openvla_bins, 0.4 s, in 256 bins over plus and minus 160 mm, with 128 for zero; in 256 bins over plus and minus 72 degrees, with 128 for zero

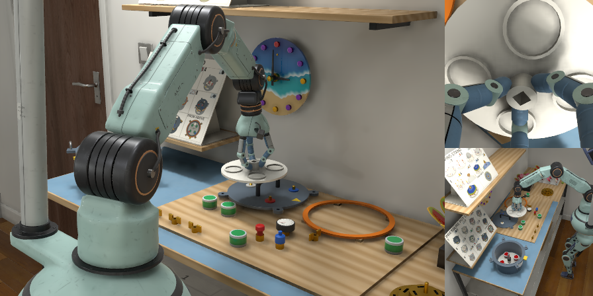R 95 42 1577, 9 93 34, -95 -3 33, 23, tips 0 -16 146, 19 11 146, -16 10 145. Base. Camera 658, 0 -96 -29

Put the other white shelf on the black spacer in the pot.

55 107 148 128 128 129 15 128 128 128 128 128 128 128 128 128 128 128 128
